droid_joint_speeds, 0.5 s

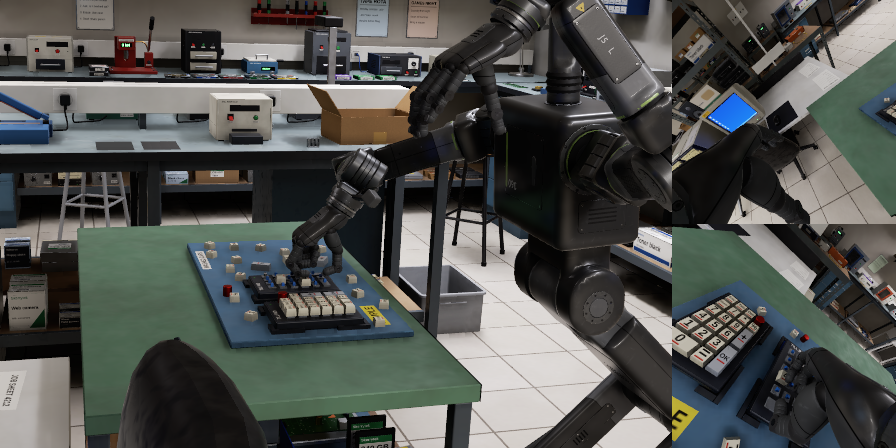R joints 69 29 -72 113 38 -94 73, 470 -60 42, -7 0 -100, 100 2 -7, 13, tips 18 26 106, 18 66 105, 7 44 73, -10 40 65, -21 39 58. L joints 124 71 -67 90 88 -106 18, 419 443 412, 0 0 -100, -100 0 0, 96, tips 15 12 123, 21 -106 124, 4 -106 125, -13 -107 122, -28 -104 102. Torso joints 250. Base. Camera 909 1575 589, -27 -93 -25, -96 27 4

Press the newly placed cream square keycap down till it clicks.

[-0.04, 0.00, -0.04, -0.03, -0.05, 0.05, 0.01, 0.84, 0.000, 0.000, 0.000, -0.002, 0.006, 0.009, -0.002, 0.000, 0.002, 0.000, 0.000, 0.003, -0.001, 0.000, 0.003, 0.00, 0.00, 0.00, -0.01, 0.00, 0.00, -0.01, 0.00, 0.000, 0.000, 0.000, 0.000, 0.000, 0.000, 0.000, 0.000, 0.000, 0.000, 0.000, 0.000, 0.000, 0.000, 0.000, -0.001, 0.000, 0.000, 0.000]
